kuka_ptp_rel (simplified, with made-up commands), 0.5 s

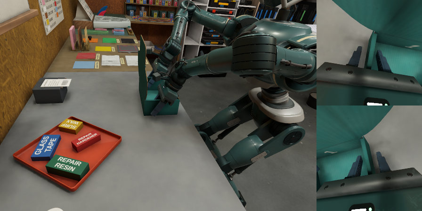R joints 107 29 -122 108 63 -55 88, 522 -97 42, 51 7 -86, 7 -100 -3, 40. L joints 105 28 -122 111 60 -63 98, 507 116 28, 50 5 -86, 8 -100 -1, 41. Torso joints 254. Base. Camera 575 746 460, -11 -83 -54, -99 8 9

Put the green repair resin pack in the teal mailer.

R: PTP_REL {A1 10.48, A2 5.29, A3 6.21, A4 2.69, A5 27.34, A6 -10.89, A7 -14.19}
L: PTP_REL {A1 9.22, A2 4.08, A3 4.95, A4 0.72, A5 24.42, A6 -3.05, A7 -17.03}
SET_torso({t1 1.7})
